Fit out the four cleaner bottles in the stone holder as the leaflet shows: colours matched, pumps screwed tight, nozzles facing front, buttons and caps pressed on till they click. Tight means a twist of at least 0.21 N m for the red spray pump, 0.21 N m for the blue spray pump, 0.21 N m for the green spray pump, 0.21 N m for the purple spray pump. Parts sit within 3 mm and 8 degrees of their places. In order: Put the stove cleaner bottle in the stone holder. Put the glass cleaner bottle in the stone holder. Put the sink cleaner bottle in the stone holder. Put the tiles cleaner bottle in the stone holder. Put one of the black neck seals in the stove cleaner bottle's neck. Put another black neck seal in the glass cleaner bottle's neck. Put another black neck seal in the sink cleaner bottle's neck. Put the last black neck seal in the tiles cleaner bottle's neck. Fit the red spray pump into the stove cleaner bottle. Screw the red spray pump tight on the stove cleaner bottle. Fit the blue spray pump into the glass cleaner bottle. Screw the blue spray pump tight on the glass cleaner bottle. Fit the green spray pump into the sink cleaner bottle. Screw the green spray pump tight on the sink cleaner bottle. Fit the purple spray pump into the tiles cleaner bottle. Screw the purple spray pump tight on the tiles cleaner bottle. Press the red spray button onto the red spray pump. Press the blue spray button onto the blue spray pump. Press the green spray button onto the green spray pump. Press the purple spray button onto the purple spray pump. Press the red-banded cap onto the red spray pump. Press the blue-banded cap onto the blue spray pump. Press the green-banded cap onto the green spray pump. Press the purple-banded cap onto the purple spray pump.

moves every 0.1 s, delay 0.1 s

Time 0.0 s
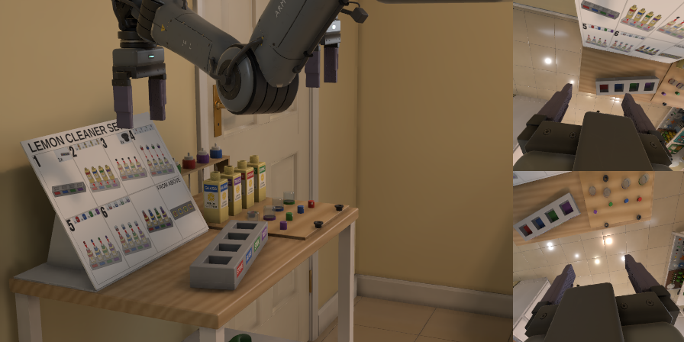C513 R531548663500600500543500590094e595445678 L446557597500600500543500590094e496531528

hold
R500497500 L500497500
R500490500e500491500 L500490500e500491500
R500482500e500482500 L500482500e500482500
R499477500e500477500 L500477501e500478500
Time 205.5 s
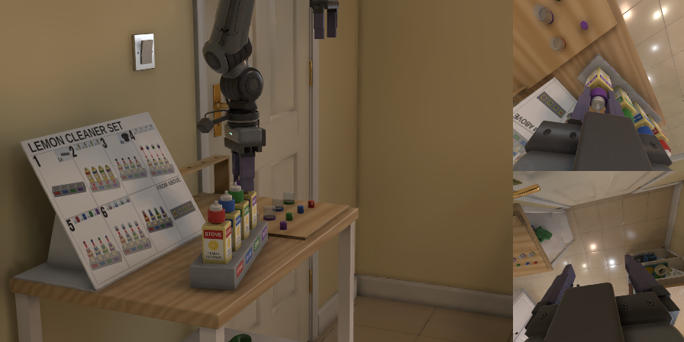C513 R550531841500600500543500590094e614429856 L490600651500600500517500401030e496473602

L500500500500553500500e495497503
L500500500500553500500
L500500500500552500500
L500500500500552500500
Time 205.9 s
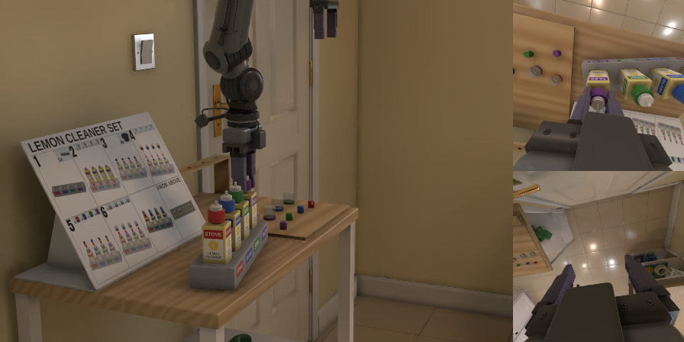C513 R550531841500600500543500590094e614429856 L490600651500600500433500426030e494472603

L500500500500553500500
L500500500500553500500e495497503
L500500500500553500500
L500500500500553500500
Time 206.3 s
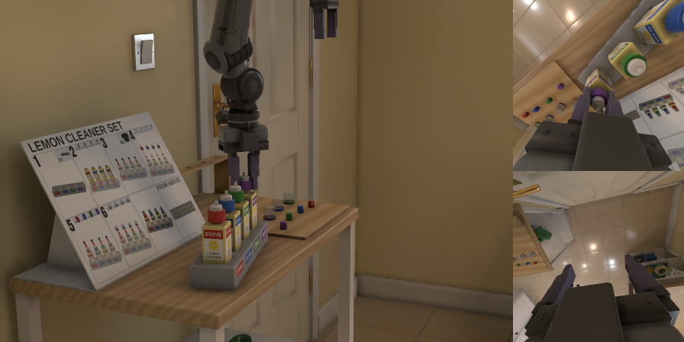C513 R550531841500600500543500590094e614429856 L490600651500600500400500497030e493471604

L500500500500552500500
L500500500500549500500
L500500500500530500500
L500500500500510500500
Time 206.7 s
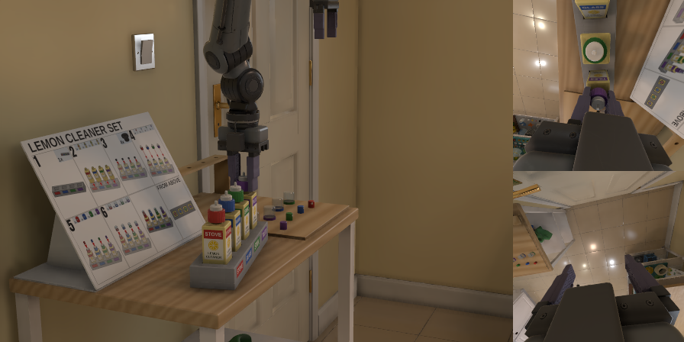C513 R550531841500600500543500590094e614429856 L490601651500600500414500551030e492471605

hold
hold
L500500500500500500510
hold
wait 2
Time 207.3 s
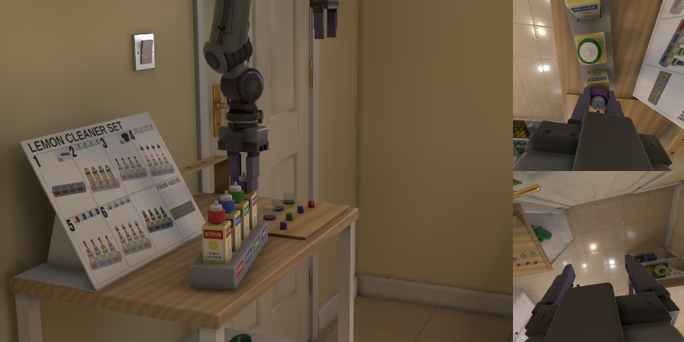C513 R550531841500600500543500590094e614429856 L490601651500600500414500552040e492471605

L500500500500496500500
L500500500500478500500e500499500
L500500500500458500500
L500500500500449500500
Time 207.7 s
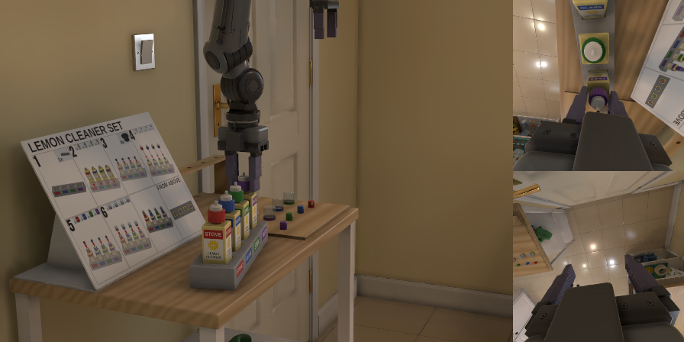C513 R550531841500600500543500590094e614428856 L490601651500600500402500521040e492471605

L500500499500448500500
L500500499500448500500
L500500500500447500500
L500500501500447500500e501501499
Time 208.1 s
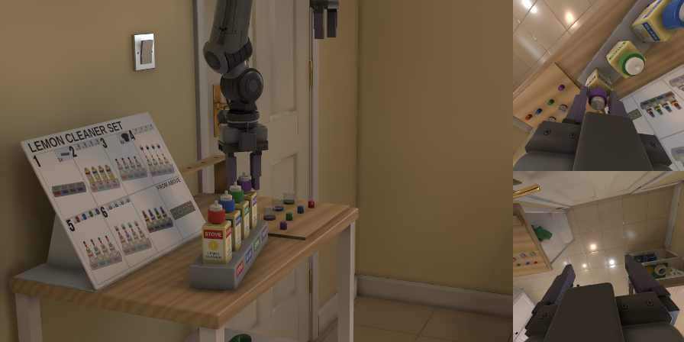C513 R550531841500600500543500590094e614428856 L490601651500600500417500444040e494472603

L500500501500447500500
L500500501500448500500
L500500499499448500500
L500500499499448500500
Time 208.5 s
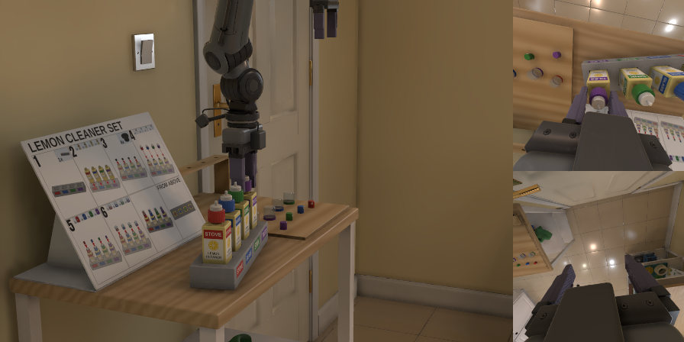C513 R550531841500600500543500590094e614429856 L490601651500600500483500402040e495473602

L500500500500448500500
L500500500500447500500e501500499
L500500500500447500500
L499500501500448500500
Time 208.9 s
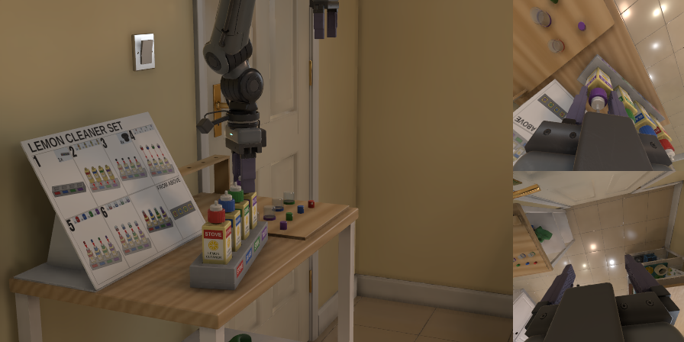C513 R550531841500600500543500590094e614429856 L490601651500600500551500414040e496473602

L500500500500448500500
L500500500500447500500
L501500499500447500500
L500500500500448500500e500500500
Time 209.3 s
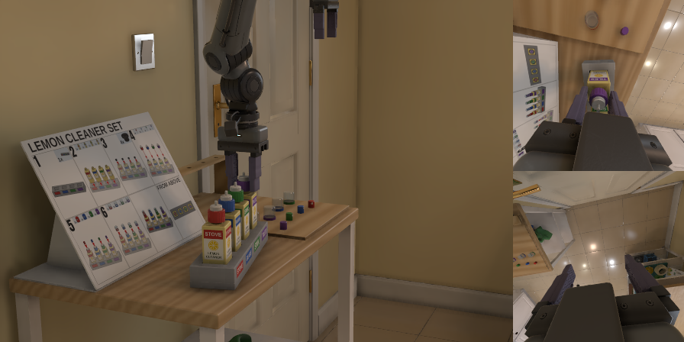C513 R550531841500600500543500590094e614429856 L490601651500600500599500487040e498474601

L500500500500448500500
L499500501500448500500
L501500500500448499500
L500500500500447499500
